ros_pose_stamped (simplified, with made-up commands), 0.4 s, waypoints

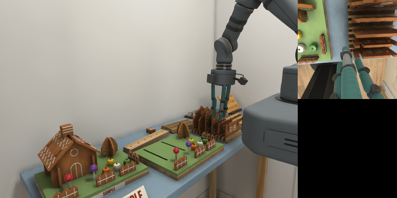R 408 -232 131, 4 2 -100, 63 -77 1, 32. Base. Camera -9 572 381, 72 -66 -19, -68 -73 -4
pose: {position: {x: 0.4082, y: -0.2322, z: 0.1312}, orientation: {x: -0.941, y: -0.337, z: -0.025, w: 0.004}}
gripper: {position: 0.0322}
base: {forward: 0.0000, left: 0.0000, turn_left: 0.000}

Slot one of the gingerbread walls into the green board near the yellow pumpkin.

pose: {position: {x: 0.3981, y: -0.2806, z: 0.1278}, orientation: {x: -0.829, y: -0.559, z: -0.009, w: 0.002}}
